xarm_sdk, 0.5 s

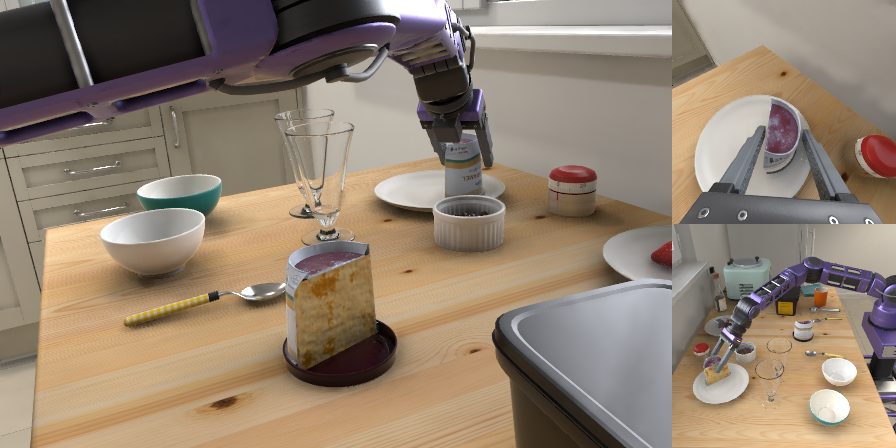R 738 290 69, 52 44 -73, 66 -76 1, 53. Camera 224 -433 293, 36 87 -34, 91 -40 -7
arm.set_servo_cartesian([738.5, 290.1, 69.1, 179.5, -43.0, 41.3])
arm.set_gripper_position(567)

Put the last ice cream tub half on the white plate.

arm.set_servo_cartesian([714.9, 269.2, 108.0, 180.3, -41.7, 38.5])
